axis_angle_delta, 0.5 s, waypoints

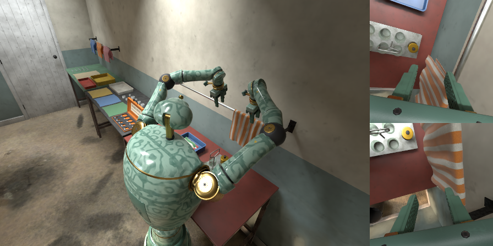R 548 -127 538, 29 0 -96, 96 0 29, 45. L 549 124 538, 29 1 -96, 96 0 29, 45. Base. Camera -348 -519 1084, 57 61 -55, 74 -67 2

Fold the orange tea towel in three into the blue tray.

right position: 0.0 0.0 0.0
left position: 0.0 0.0 0.0
base: -0.1 -1.6 -1.2
